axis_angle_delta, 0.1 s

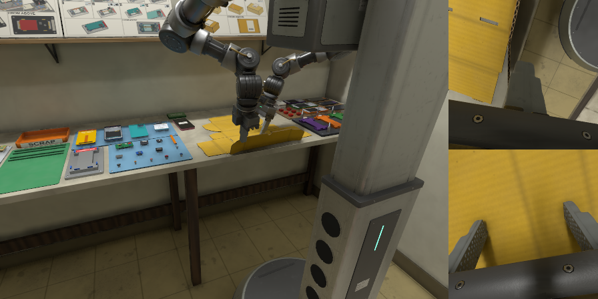R 500 -39 17, 1 34 -94, 100 -2 0, 89. L 316 126 76, 23 -7 -97, -97 -6 -23, 0. Base. Camera -470 547 463, 82 -36 -44, -40 -92 1

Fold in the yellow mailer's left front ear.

right position: -0.1 0.0 -0.8; rotation: -0.43 0.04 0.90 0.3; gripper: 9.0
left position: -0.3 0.8 -4.9; rotation: 0.97 -0.23 0.11 4.7; gripper: 0.0
base: 0.0 0.0 0.0
